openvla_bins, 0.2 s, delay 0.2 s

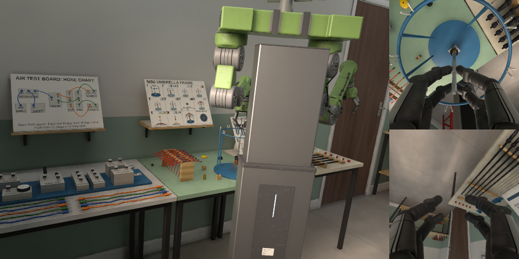R 846 -109 1679, 25 81 54, -84 -9 53, 39, tips 18 -28 147, 18 27 146, -18 27 146, -18 -27 146. L 273 -17 1772, -7 97 22, 98 11 -16, 4, tips 19 10 146, 18 -10 146, -18 -6 145, -18 5 145. Base. Camera 639, 7 -97 -22

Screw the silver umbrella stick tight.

128 128 128 128 128 128 80 128 128 128 128 128 128 128 128 128 128 128 128 128 128 128 127 135 129 0 128 128 128 128 128 128 128 128 128 128 128 128 128 128 128
